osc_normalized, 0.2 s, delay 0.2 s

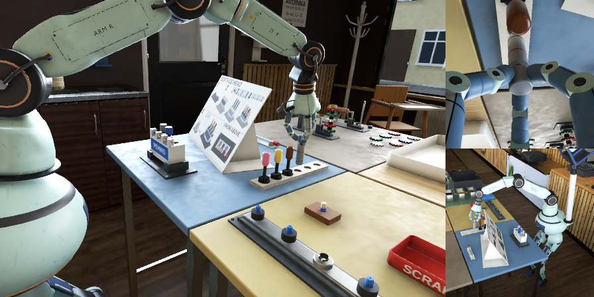R 651 -214 127, 24 5 -97, 57 80 19, 17, tips 0 -15 145, 13 8 145, -16 10 145. Base. Camera -114 -675 378, 65 69 -33, 74 -67 4

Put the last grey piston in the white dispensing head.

[-0.007, -0.004, 0.131, 0.000, 0.000, 0.000, 0.61, 0.000, 0.000, 0.000, 0.000, 0.000, 0.000, 0.000, 0.000, 0.000, 0.000, 0.000, 0.000]
